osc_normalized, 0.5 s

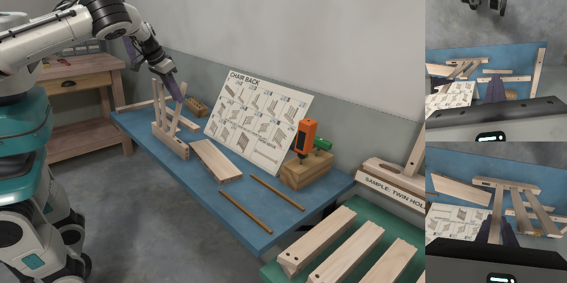R 564 46 211, 41 10 -90, -26 97 -1, 27. L 445 259 311, 16 -3 -99, -33 94 -9, 0. Base. Camera 316 -904 563, 33 81 -49, 93 -38 1

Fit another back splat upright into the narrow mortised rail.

[-0.219, -0.061, 0.011, 0.096, -0.372, 0.002, 1.00, 0.000, 0.000, 0.000, 0.000, 0.000, 0.000, 0.99, 0.000, 0.000, 0.000]
